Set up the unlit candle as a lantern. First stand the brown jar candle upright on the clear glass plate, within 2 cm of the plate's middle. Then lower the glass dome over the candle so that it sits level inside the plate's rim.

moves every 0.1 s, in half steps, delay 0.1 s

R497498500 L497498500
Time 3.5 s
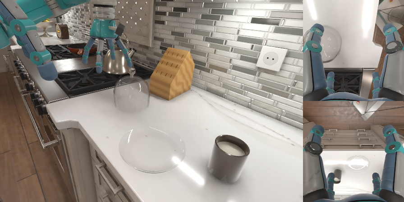C527 R455516296500600500509500600126t500427623i572500623m500572623r428500623e435476228 L465540388500600500492500400126t500573623i573500623m500427623r427500623e409499431

L504498495
L513500490500496497500
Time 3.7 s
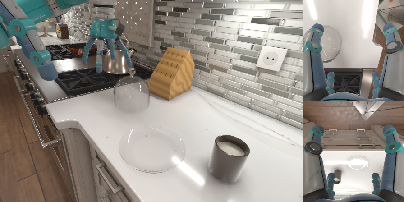C527 R455517296500600500509500600126t500427623i572500623m500572623r428500623e435476228 L465540388500600500492500400126t500573623i573500623m500427623r427500623e409499431

L529504480497492495500
L545508469493488492500t500499500i499500500m500501500r501500500
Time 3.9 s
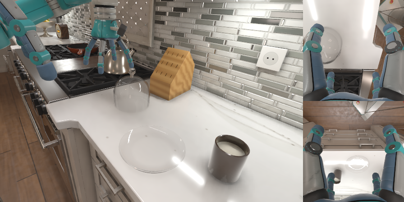C527 R455517296500600500509500600126t500427623i572500623m500572623r428500623e435476228 L468540386501600500494500400126t500573623i573500623m500427623r427500623e411499431

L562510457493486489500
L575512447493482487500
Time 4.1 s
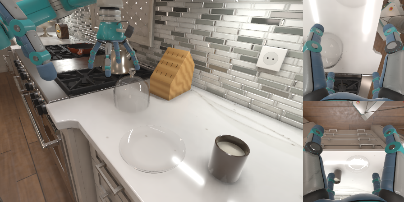C527 R455517296500600500509500600126t500427623i572500623m500572623r428500623e435476228 L473541383504600497499497400126t500572623i572500623m500428623r428500623e415499429

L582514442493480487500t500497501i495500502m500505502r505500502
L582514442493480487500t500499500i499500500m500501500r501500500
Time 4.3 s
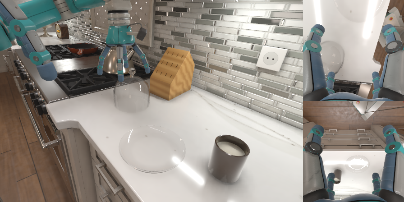C527 R455517296500600500509500600126t500427623i572500623m500572623r428500623e435476228 L482543377509599495505494400126t500572623i572500623m500428623r428500623e421501426

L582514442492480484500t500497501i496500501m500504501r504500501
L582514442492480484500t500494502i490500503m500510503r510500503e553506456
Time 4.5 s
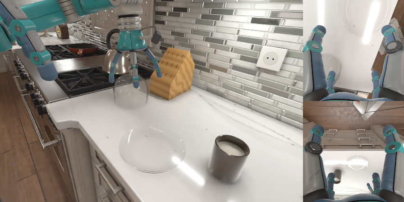C527 R455517296500600500509500600126t500427623i572500623m500572623r428500623e435476228 L494545369516598493514491401126t500570624i569500624m500431624r431500624e432503420

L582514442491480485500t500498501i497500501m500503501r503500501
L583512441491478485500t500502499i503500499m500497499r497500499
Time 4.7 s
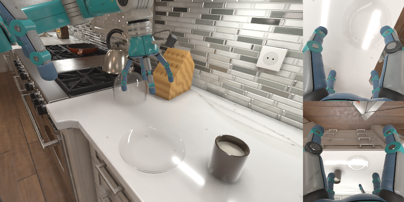C527 R455517296500600500509500600126t500427623i572500623m500572623r428500623e435476228 L501547365520598492520488403119t500567625i565500625m500435625r435500625e435503417

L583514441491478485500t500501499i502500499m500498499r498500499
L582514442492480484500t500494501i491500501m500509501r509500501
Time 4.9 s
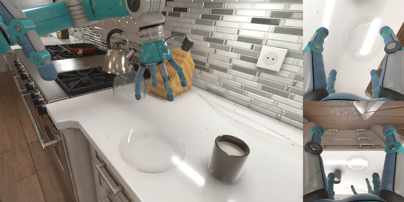C527 R455517296500600500509500600126t500427623i572500623m500572623r428500623e435476228 L511548358526596491527484405122t500568624i567500625m500433625r433500625e441504411

L582514442492480484500t500498500i498500500m500502500r502500500
L582514442492480484500t500502499i503500498m500497498r497500498
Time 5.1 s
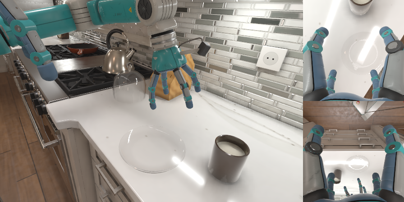C527 R455517296500600500509500600126t500427623i572500623m500572623r428500623e435476228 L520550352532594490533480408114t500565625i563500625m500437625r437500625e446506405

L582514442492480484500
L582514442491480485500t500502499
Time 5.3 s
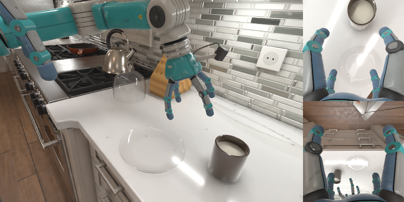C527 R455517296500600500509500600126t500427623i572500623m500572623r428500623e435476228 L529552346537592490538475411119t500567624i565500624m500435624r435500624e451508397

L575512445491482485500
L565510454493484487500
